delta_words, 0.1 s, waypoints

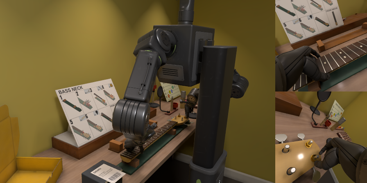R 356 518 1422, 0 100 -1, 3 1 100, 13, tips 12 20 104, 13 55 105, 5 37 62, -8 34 56, -18 33 50. L 6 520 940, 24 90 37, 84 0 -55, 34, tips 13 -8 105, 13 -71 105, 5 -38 53, -8 -36 47, -18 -35 43. Base. Camera 525, 1 24 97, 100 -3 0

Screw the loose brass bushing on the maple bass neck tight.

R left 12 down 2 near 3 tipaway 0 close 1t500501500i500501500m500500501r500500500l500500500 L near 1 tipaway 0 close 15t501486499i501514499m500500500r500500500l501501501 B500500500
